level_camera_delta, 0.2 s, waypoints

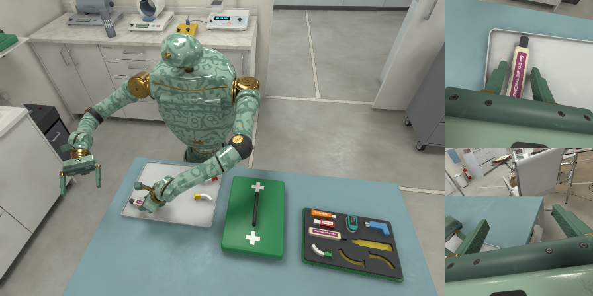R -548 769 567, 26 23 -94, -96 0 -27, 110. L -352 900 582, -65 73 21, 30 0 95, 42. Base. Camera 931, -3 72 70, 100 4 0

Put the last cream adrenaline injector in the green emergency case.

R500500500 L500501500500500500500 B500500500
